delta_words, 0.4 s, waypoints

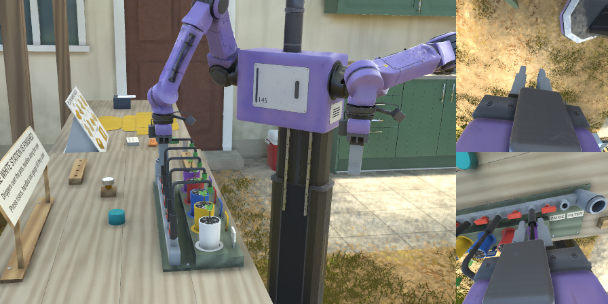R -194 481 1538, 0 100 0, -18 0 98, 24. L 314 368 1156, 0 100 0, 28 0 96, 26. Base. Camera 626, 1 28 96, 100 -2 0

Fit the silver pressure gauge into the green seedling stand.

R up 16 tipaway 0 open 4 L right 0 B500500500
